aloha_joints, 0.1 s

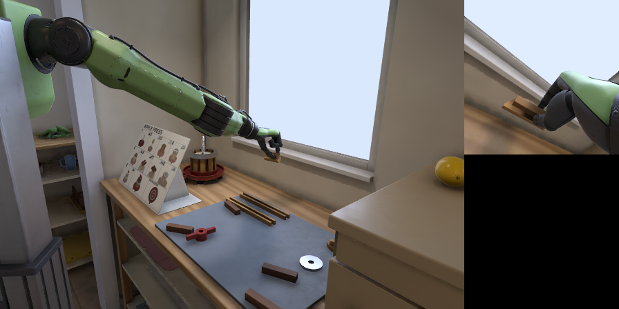R joints -5 61 78 -58 77, 421 -703 201, 7 -41 -91, 41 -82 40, 3, tips 16 33 124, 16 58 126, 7 45 63, -10 43 56. Torso joints 828. Camera -678 -472 529, 96 -6 -28, -6 -100 0
[-0.093, 1.067, 1.363, -1.008, 1.351, 0.03, 0.016, 0.033, 0.124, 0.016, 0.058, 0.126, 0.007, 0.045, 0.063, -0.010, 0.043, 0.056, 0.828]

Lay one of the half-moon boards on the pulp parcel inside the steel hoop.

[-0.086, 1.062, 1.362, -1.011, 1.343, 0.01, 0.016, 0.045, 0.120, 0.018, 0.046, 0.121, 0.006, 0.045, 0.063, -0.010, 0.042, 0.057, 0.828]
